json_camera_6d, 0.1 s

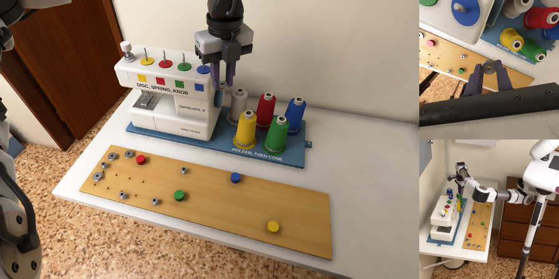R 30 -135 556, 1 65 76, 92 -30 24, 24. Base. Camera 588, -1 -65 -76
{"arm": {"position": [0.030, -0.135, 0.556], "rotation": [-0.390, -0.698, 0.601, 0.921, -0.304, 0.245], "gripper": 0.024}, "base": [0.000, 0.000, 0.000]}

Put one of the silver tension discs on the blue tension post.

{"arm": {"position": [0.008, -0.187, 0.553], "rotation": [-0.422, -0.687, 0.592, 0.907, -0.328, 0.266], "gripper": 0.021}, "base": [0.000, 0.000, 0.000]}
